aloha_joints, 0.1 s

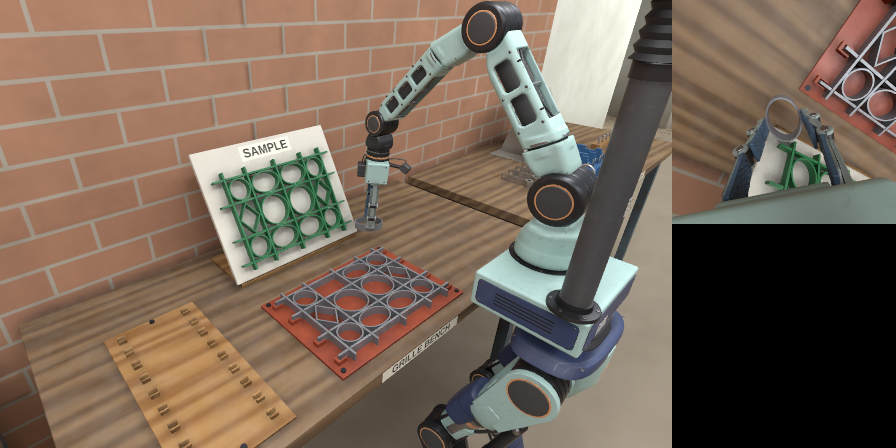R joints -4 30 0 108 4 39 -47, 513 46 86, 6 5 -100, -74 67 -1, 57. Torso joints 382. Base. Camera -234 847 650, 66 -59 -48, -67 -75 0
[-0.069, 0.518, 0.001, 1.890, 0.071, 0.675, -0.820, 0.42, 0.382, 0.000, 0.000, 0.000]

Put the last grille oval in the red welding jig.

[-0.132, 0.489, 0.070, 1.943, 0.035, 0.657, -0.876, 0.35, 0.382, 0.000, 0.000, 0.000]
